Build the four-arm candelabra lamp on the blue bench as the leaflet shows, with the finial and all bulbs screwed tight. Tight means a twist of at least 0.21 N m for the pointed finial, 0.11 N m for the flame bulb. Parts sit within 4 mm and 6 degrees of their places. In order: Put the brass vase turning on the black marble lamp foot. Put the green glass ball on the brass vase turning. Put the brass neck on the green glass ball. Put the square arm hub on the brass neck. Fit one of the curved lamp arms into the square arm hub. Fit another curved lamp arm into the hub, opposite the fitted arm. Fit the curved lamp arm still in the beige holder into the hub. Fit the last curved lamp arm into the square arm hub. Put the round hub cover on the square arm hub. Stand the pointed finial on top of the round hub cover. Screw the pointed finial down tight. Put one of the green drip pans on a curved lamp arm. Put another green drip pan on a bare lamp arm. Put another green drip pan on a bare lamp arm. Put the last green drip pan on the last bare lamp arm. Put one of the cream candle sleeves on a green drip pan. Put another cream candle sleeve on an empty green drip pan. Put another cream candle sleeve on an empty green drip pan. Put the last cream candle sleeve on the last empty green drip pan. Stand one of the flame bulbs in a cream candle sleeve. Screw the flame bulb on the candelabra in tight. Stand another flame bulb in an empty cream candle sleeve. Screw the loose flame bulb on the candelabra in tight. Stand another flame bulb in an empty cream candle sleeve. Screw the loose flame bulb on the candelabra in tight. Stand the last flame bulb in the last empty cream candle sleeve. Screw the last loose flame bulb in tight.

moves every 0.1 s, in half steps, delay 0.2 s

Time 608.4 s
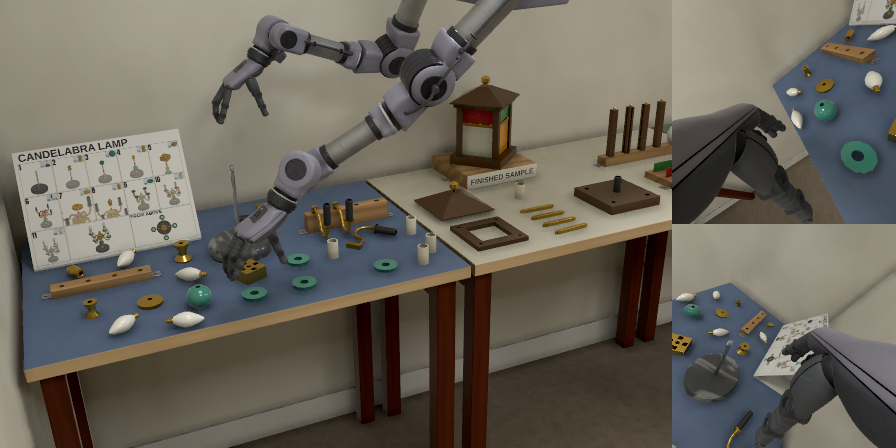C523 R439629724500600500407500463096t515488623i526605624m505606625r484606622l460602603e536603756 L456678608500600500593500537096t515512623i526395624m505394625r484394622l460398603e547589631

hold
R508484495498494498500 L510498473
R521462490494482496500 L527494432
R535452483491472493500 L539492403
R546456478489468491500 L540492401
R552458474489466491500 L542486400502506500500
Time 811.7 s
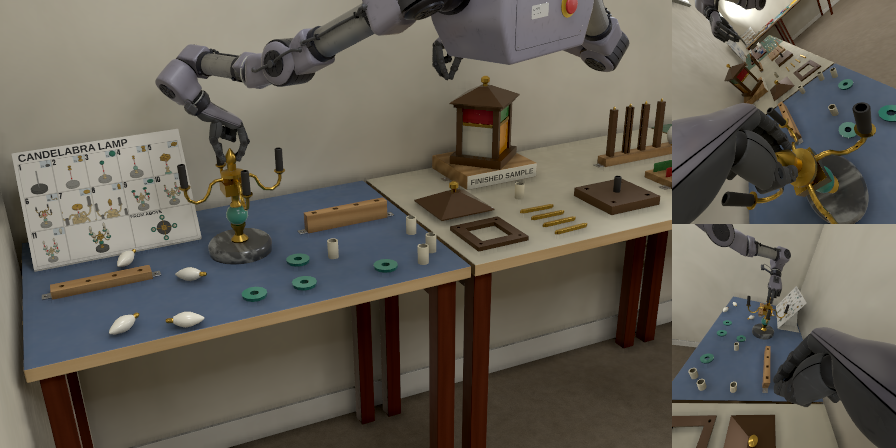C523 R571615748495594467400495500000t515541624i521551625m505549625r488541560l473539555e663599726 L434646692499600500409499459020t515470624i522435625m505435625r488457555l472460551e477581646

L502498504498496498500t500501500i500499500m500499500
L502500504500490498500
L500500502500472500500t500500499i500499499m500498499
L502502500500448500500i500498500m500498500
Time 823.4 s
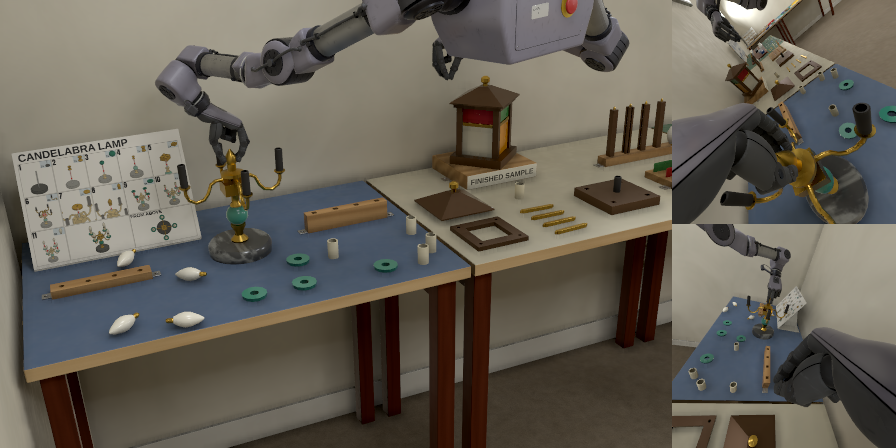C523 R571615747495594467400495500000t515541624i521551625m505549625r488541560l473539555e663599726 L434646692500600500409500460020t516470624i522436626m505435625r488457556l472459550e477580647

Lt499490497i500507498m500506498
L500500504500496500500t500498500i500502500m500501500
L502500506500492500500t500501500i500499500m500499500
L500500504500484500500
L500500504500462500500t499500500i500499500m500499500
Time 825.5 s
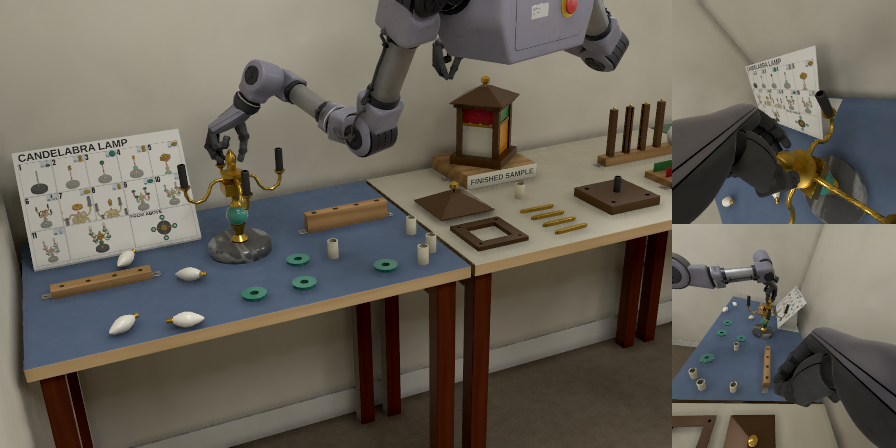C523 R571615748495594467400495500000t515541624i521551625m505549625r488541560l473539555e663599726 L434646693501600501600499502033t515477624i523429626m505430625r489460565l473462559e518616640

L498498500498390500500
L498498500498398500500
L500496500496438500500
L500498498
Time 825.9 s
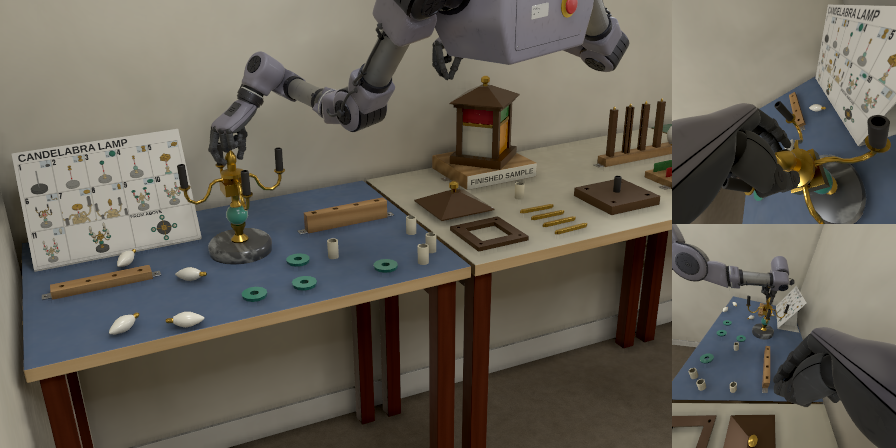C523 R571615748495594467400495500000t515541624i521551625m505549625r488541560l473539555e663599726 L433646693500600501571499571033t515478624i523429626m505430625r489460566l473462559e510604653

hold
L500500498500500500500
hold
hold
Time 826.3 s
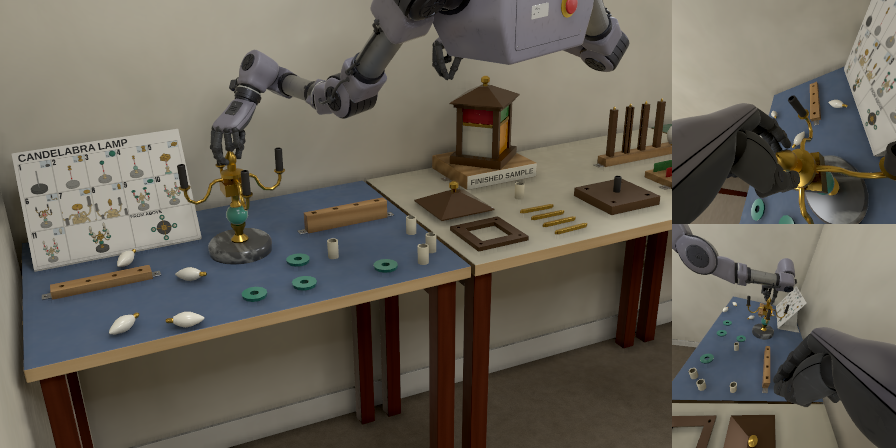C523 R571615748495594467400495500000t515541624i521551625m505549625r488541560l473539555e663599726 L433646693499600500563500578033t515478624i523429626m505430625r489460566l473462559e508601655

Lt500498500i500503500m500501501
Lt500495500i499506500m500504501
L498500502500502500500t500495500
Lt500495500i500505500m500506500
L500500500500504500500t500496500
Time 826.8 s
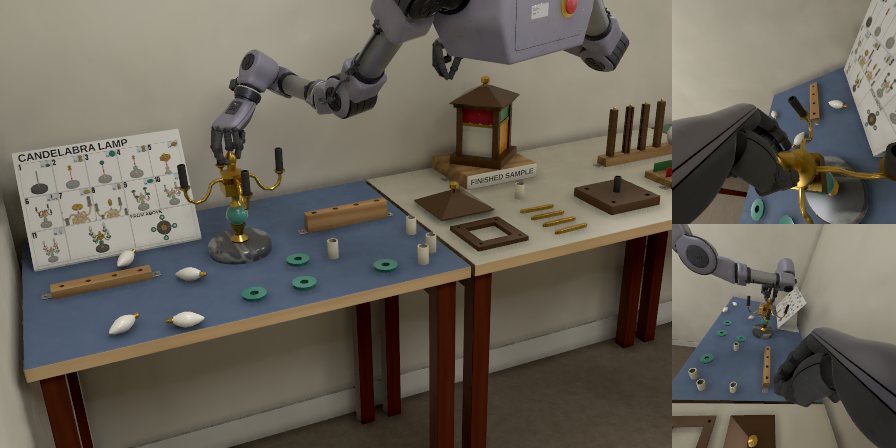C523 R571615748495594467400495500000t515541624i521551625m505549625r488541560l473539555e663599726 L433646693499600500563500577025t515474624i522434626m505433626r489460566l473462559e508601655

L500500500500506500500t500495499i500504499m500504499
L502500500500514500500t501488497i499507498m500506497r500500497l500500498
L502500500500528500500t502482494i499509497m500508496
L502502502500560500500t501483495r500500497l500500497
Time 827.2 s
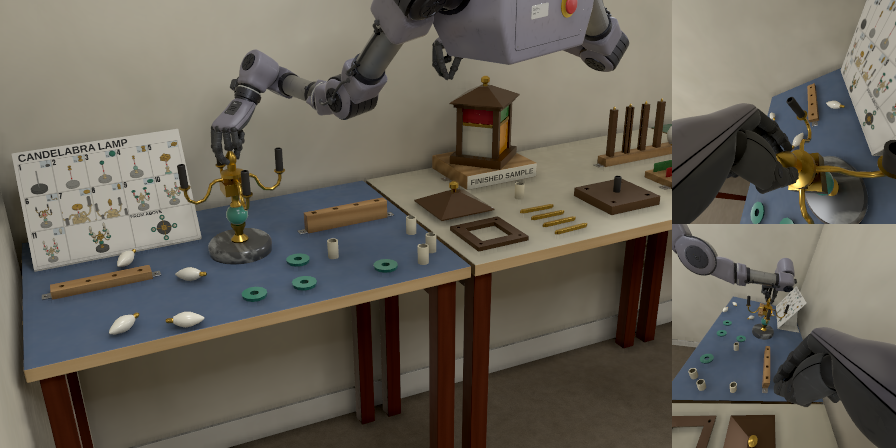C523 R571615748495594467400495500000t515541624i521551625m505549625r488541560l473539555e663599726 L433646693499600500568500574022t515472624i522436626m505435626r489460565l473462559e509603654

L502500500500588500500t501482494i499511496m500510496r500500497
L502500500500602500500i499511497l500500498
L502500500500606500500r500500497l500500498
L502500498500606500500r500499497l500500498
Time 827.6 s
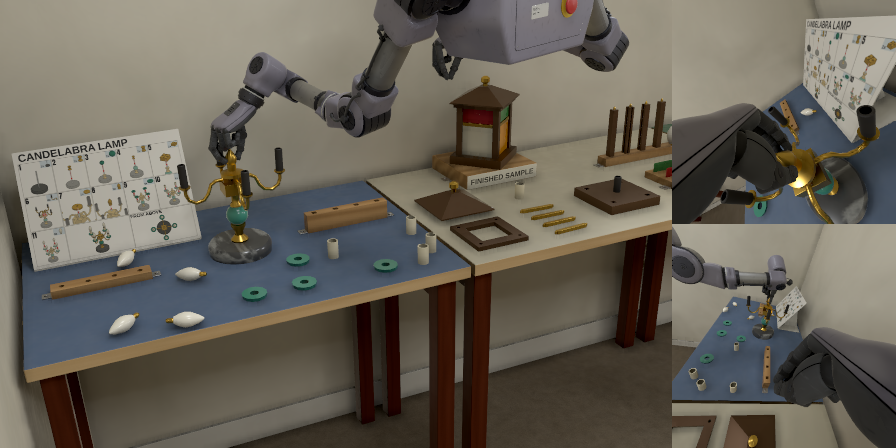C523 R571615748495594467400495500000t515541624i521551625m505549625r488541560l473539555e663599726 L434646693500600500596500526020t516471624i522436625m505435625r489460561l473462556e517612645

L502500498500608500500
L502500498500608500500r500499498l500499498
L500500498502606500500
L500500498502606500500t500482495r500499498l500499498
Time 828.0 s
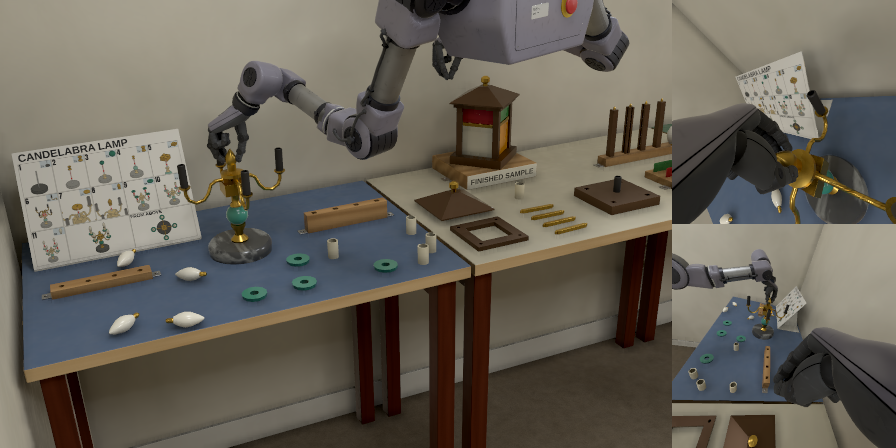C523 R571615748495594467400495500000t515541624i521551625m505549625r488541560l473539555e663599726 L434646693500600499587500452020t516471624i522436626m505435625r488459558l473462553e516619631

L500500496500606498500
L500500496500608498500
L498500496500606498500i499510497m500509497r500499499l500499499
L498500496500610498500t501483495i499509497m500508497
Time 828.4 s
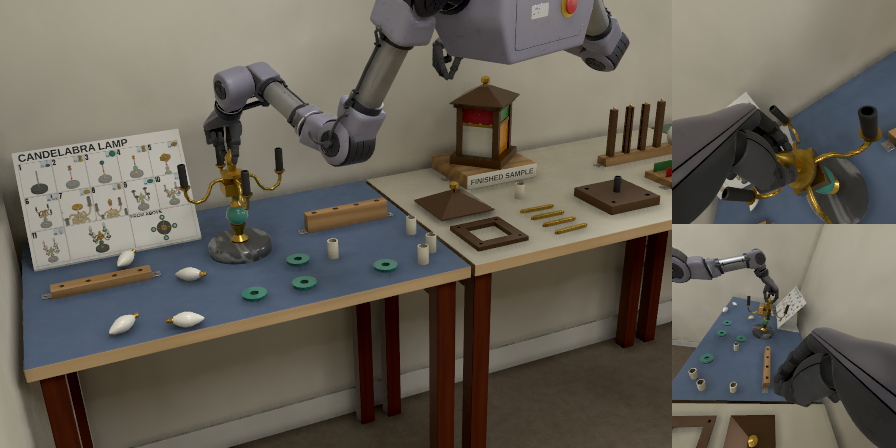C523 R571615748495594467400495500000t515541624i521551625m505549625r488541560l473539555e663599726 L434646692499600499530499405020t515471624i522437625m505436625r488458556l473461552e501616621

L496500496500608498500t500484495
L496500498500606498500t500485496i499508498
L496500498500604498500m500507498
L496500498500588498500
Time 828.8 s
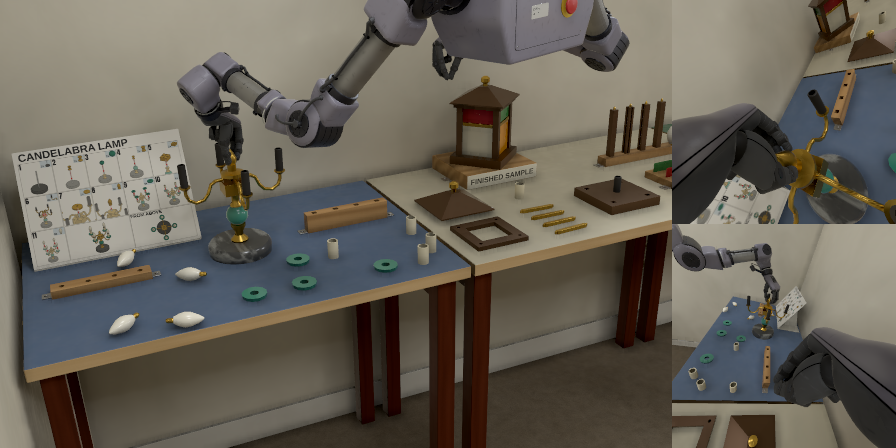C523 R571615748495594467400495500000t515541624i521551625m505549625r488541560l473539555e663599726 L434646692498600500454499411020t515471624i522436625m505436625r488457555l472460551e486604627

L496500500498572498500
L496500500498560498500
L498500500498550498500t499488496
L500498500498528500500t499489497i499508498
